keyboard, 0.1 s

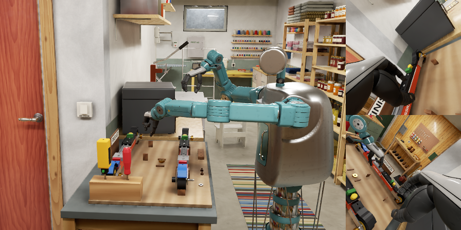R 102 280 1954, -16 99 -5, -96 -17 -24, 42, tips 15 18 124, 24 76 125, 6 75 125. L -112 451 1722, -20 94 28, 53 34 -77, 22, tips 15 -21 124, 15 -73 126, 6 -43 74. Base. Camera 1495, 0 21 98, 100 -1 0

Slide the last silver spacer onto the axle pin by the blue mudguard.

B 1 -15 3.4
